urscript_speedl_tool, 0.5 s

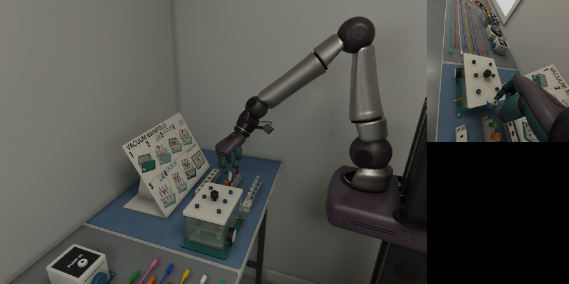R 49 464 836, 0 100 1, -88 0 -47, 2, tips 16 33 124, 16 57 125, 7 44 64, -10 42 57, -21 40 52. Base. Camera 643, 0 39 92, 100 1 0

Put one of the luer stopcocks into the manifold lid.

speedl(in_tool([0.076, 0.215, -0.021, 0.00, 0.00, 0.00]), a=5)
rq_move(255)
set_thumb([0.000, 0.000, 0.000])
set_index([0.000, 0.000, 0.000])
set_middle([0.000, 0.000, 0.000])
set_ring([0.000, 0.000, 0.000])
set_little([0.000, 0.000, 0.000])
set_base([0.000, 0.000, 0.000])
